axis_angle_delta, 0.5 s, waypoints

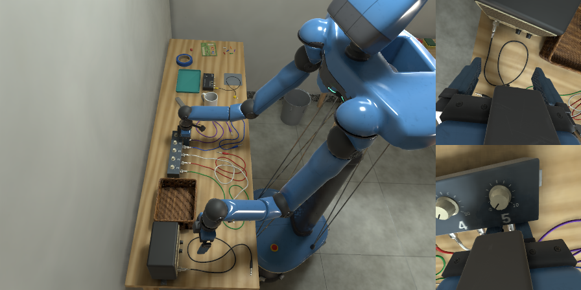R 584 -293 17, 0 -1 -100, -11 -99 1, 25. L 551 338 208, 24 2 -97, 5 -100 0, 94. Base. Camera 584 806 1373, -10 -61 -78, -99 10 5

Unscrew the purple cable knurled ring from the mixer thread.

right position: -0.1 -0.3 1.9; rotation: 0.71 -0.67 0.21 0.1; gripper: 2.4
left position: 0.0 0.0 0.0
base: 0.0 0.0 0.1
